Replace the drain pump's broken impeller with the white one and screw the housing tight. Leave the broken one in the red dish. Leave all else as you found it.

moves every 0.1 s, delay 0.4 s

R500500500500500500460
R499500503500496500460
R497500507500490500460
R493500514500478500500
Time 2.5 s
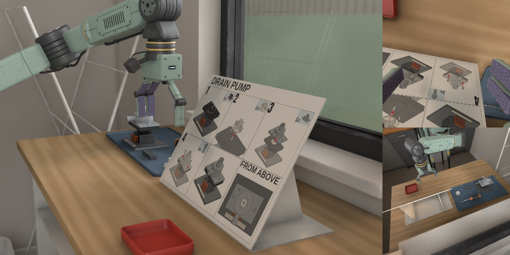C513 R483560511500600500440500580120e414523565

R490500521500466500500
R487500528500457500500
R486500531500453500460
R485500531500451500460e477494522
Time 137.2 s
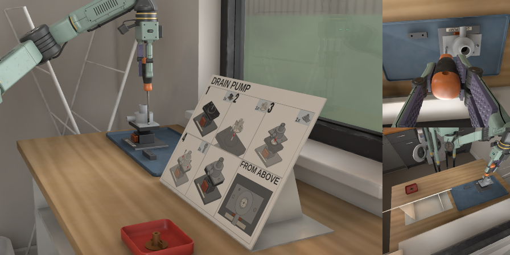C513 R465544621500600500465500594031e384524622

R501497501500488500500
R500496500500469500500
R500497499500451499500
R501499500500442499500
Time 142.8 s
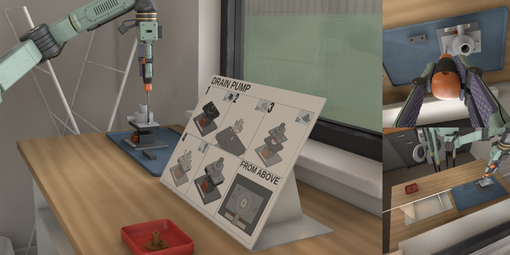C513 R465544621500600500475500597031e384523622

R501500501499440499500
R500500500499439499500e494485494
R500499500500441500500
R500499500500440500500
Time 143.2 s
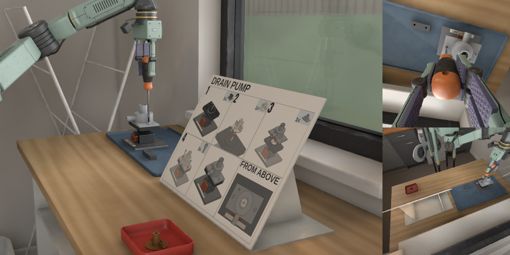C513 R465543621500600501430500572031e383521621

R501500501500440499500
R500500502500440499500e497494498
R499499501499440500500
R500500501499440500500e500499499
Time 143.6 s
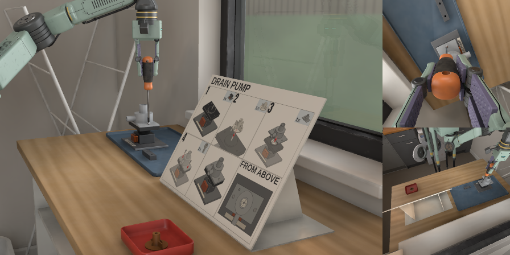C513 R465543621500600500400500502031e381515619

R500500501500441500500e500501500
R500500500500439499500e500502502
R499499500500440499500e499501501
R499500500500439500500e500501501
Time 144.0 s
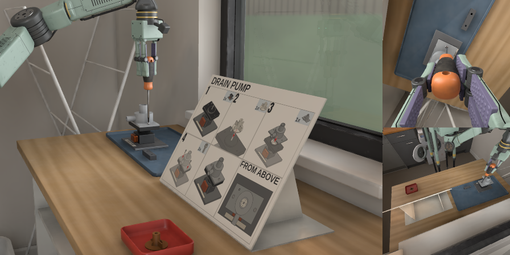C513 R465543622500600500435500424031e380512617

R499500500500440500500e500500500
R500500500500439500500e500500500
R499500500500440500500e499501500
R499500500499440500500
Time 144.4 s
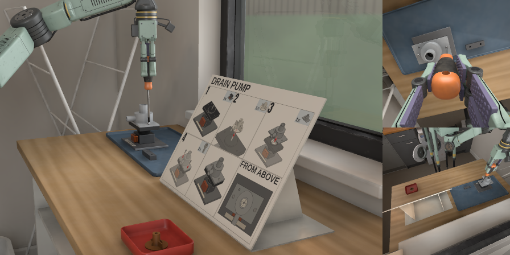C513 R465543622501600500526500403031e380512617

R499500499500440499500e499499500
R499499499500439499500e499500501
R500500499499445500500e501504502
R500503500499468500500
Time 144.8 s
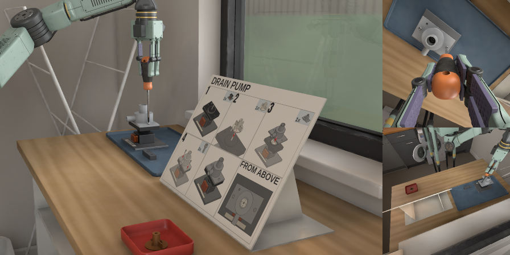C513 R465543622500600500591500459031e380512618

R500506500500499500500
R500504500501528500500
R501502501500549501500
R501502501500559501500
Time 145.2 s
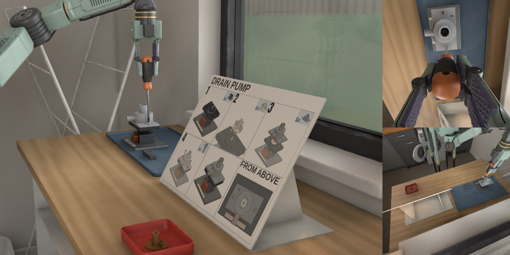C513 R465543622500600500593500538031e379512618

R501502501500562500500
R500502501500561500500
R501502501500562500500
R501502501500562500500
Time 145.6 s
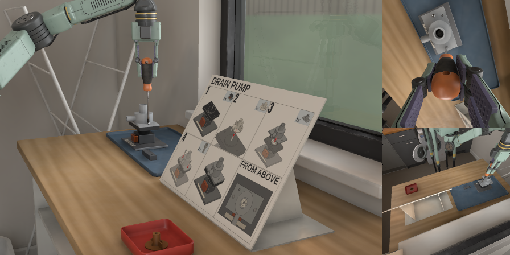C513 R465544622500600500600500493031e380515619

R501502500500561500500
R501502500500561500500e500501501
R501502500500562500500
R501502500500562500500e500503501
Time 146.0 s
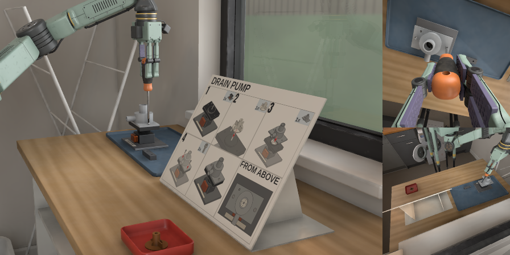C513 R465544622500600500566500425031e382520621

R501502500500562500500e499499499
R501502500500560500500
R500502500500560500500e498499500
R500502500500561500500e498498500
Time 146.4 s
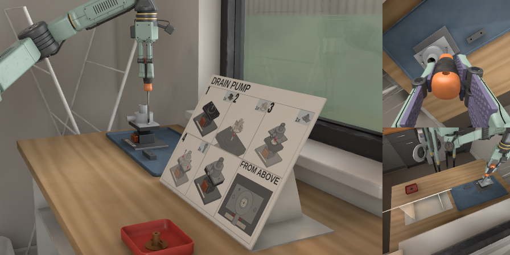C513 R465544622501600500474500403031e383522622

R500502500500562500500
R500502499501562500500e499500501
R501502499501561500500e499499500
R500502500500560500500
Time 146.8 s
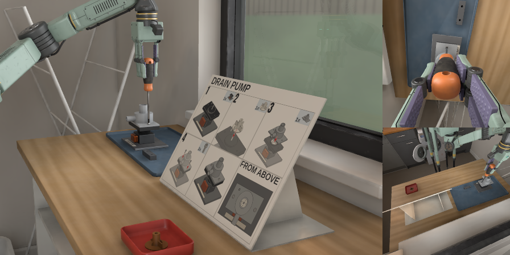C513 R465544622500600500409500458031e383522621

R500502500500561500500e499500501
R500502500500561500500
R500502500500557500500e500504502
R500502500500536500500
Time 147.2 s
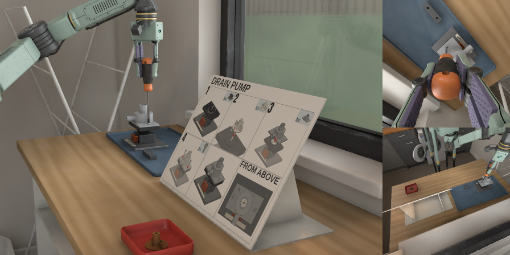C513 R465544621500600500410500544031e383521622

R500502500500514500500
hold
hold
R501499501499495500500
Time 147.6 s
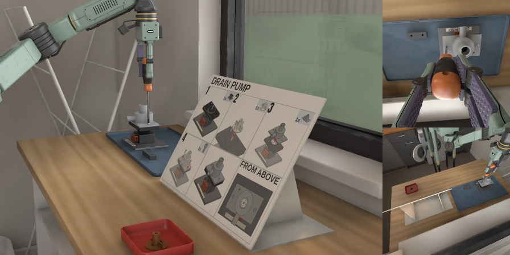C513 R465544621500600501464500593031e384522622

R501497501499488500500
R500496500500469500500
R500497499500451499500
R500499500500442499500
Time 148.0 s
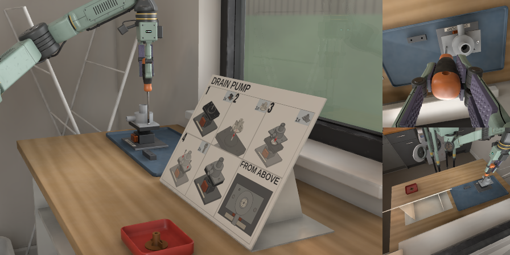C513 R465544621500600501475499597031e384523622

R500500501500440499500
R501500500500440500500
R501499500499439500500
R501499500499441499500e494484492
